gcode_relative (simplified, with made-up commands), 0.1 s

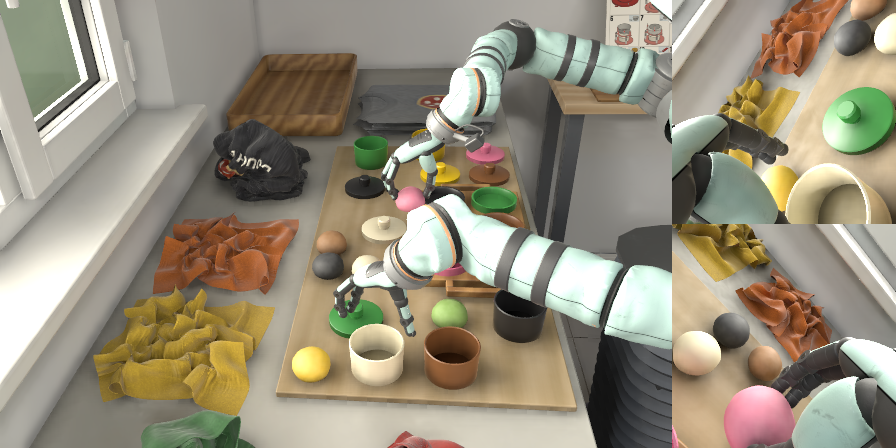R 608 4 135, 0 0 -100, 100 0 0, 40, tips 13 13 104, 20 66 105, 5 65 105. L 650 302 103, -1 0 -100, -91 42 0, 81, tips 13 10 103, 20 -86 105, 5 -89 105. Base. Camera 603 987 690, 12 -84 -53, -99 -11 -5

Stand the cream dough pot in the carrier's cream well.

T1 G91 G1 X-16.8 Y14.4 Z-1.1 A0.0 B0.0 C0.0 S24.6
T2 G91 G1 X-0.1 Y0.2 Z-1.0
